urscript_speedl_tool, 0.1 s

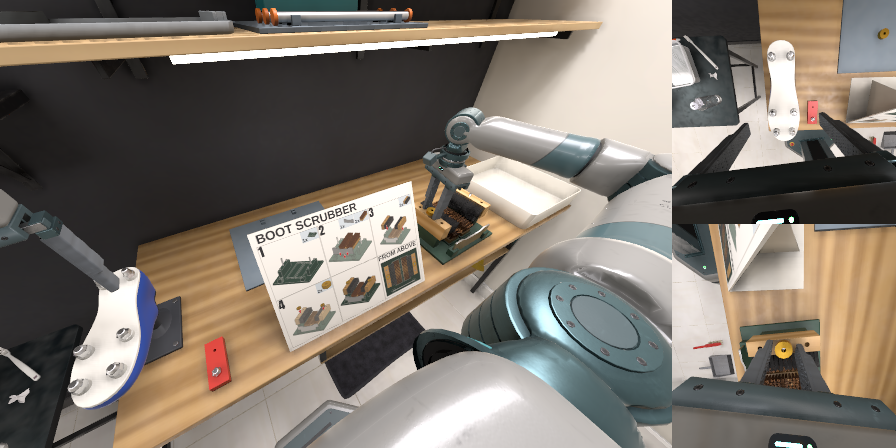R 304 459 541, 0 100 0, -29 0 96, 42. L -401 299 146, 0 100 0, 83 0 57, 128. Base. Camera 589, 0 69 72, 100 0 0

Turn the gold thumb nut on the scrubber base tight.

speedl(in_tool([-0.005, 0.003, -0.001, 0.00, -0.01, -2.09]), a=5) # right
rq_move(172) # right
speedl(in_tool([0.000, 0.000, 0.000, 0.00, 0.00, 0.00]), a=5) # left
rq_move(0) # left
set_base([0.000, 0.000, 0.00])
